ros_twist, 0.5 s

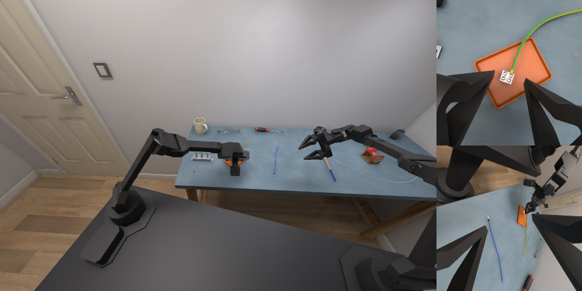R 466 -240 189, -27 77 -58, 4 61 79, 66. L 475 87 44, 48 9 -87, 20 -98 1, 44. Camera -127 21 712, 71 19 -68, 25 -97 0

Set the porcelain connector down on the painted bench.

right_twist: {linear: {x: 0.000, y: 0.000, z: 0.000}, angular: {x: 0.00, y: 0.00, z: 0.00}}
right_gripper: {position: 0.065}
left_twist: {linear: {x: -0.054, y: -0.010, z: 0.173}, angular: {x: 0.00, y: 0.01, z: -0.01}}
left_gripper: {position: 0.066}
